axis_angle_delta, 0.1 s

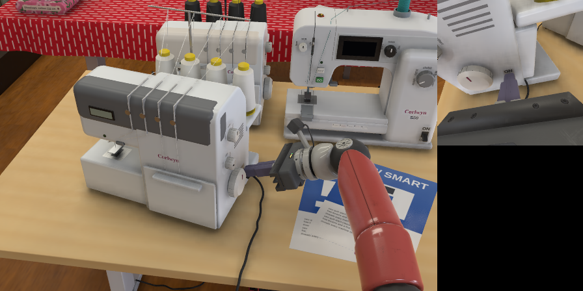R 618 -182 811, 78 47 -42, 51 -86 0, 0. Camera -8 346 1480, 66 -47 -59, -59 -81 -2

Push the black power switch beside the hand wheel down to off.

position: -0.9 -0.6 0.0; rotation: -0.43 0.89 0.12 0.4
